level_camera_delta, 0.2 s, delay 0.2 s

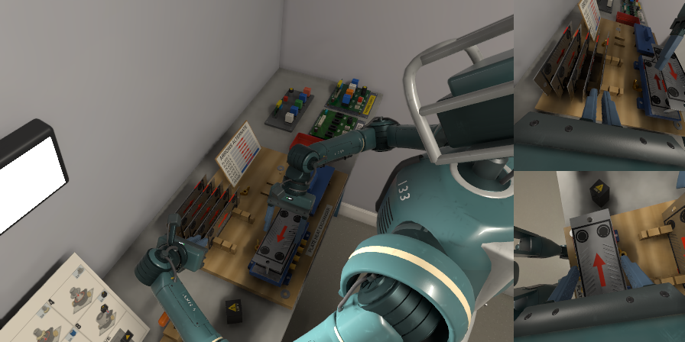R 85 831 602, -21 88 -43, -91 -1 42, 76. L -127 833 571, 34 60 73, 91 0 -42, 10. Base. Camera 946, 2 71 71, 100 -2 0

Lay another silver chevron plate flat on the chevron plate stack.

R501519500501500500490 L517529536499500500500 B500500500
